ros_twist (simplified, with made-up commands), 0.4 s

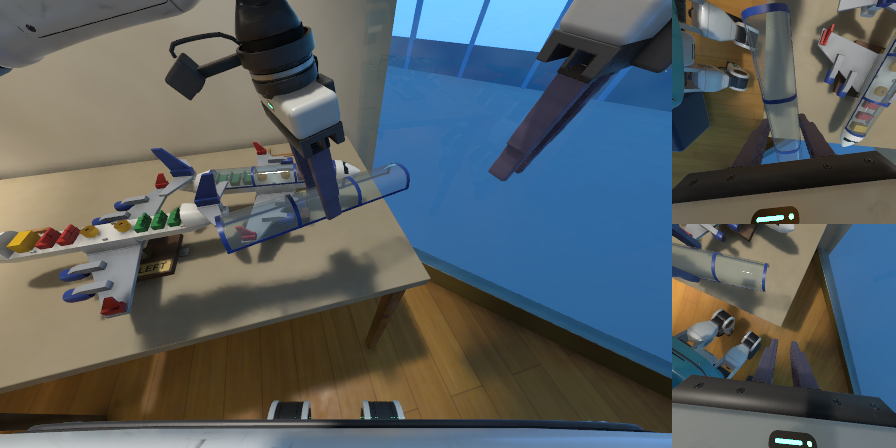R 402 -231 304, 8 5 -100, 51 -86 0, 23. L 412 20 236, 5 -17 -98, 88 48 -4, 54. Base. Head 0 49. Camera 148 0 475, 66 0 -75, 0 -100 0

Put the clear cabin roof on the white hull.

right_twist: {linear: {x: 0.000, y: 0.000, z: 0.000}, angular: {x: 0.00, y: 0.00, z: 0.00}}
right_gripper: {position: 0.023}
left_twist: {linear: {x: 0.015, y: 0.231, z: 0.073}, angular: {x: 0.13, y: 0.24, z: 1.44}}
left_gripper: {position: 0.051}
cmd_vel: {linear: {x: 0.000, y: 0.000}, angular: {z: 0.000}}
head: {pan: 0.00, tilt: 0.00}
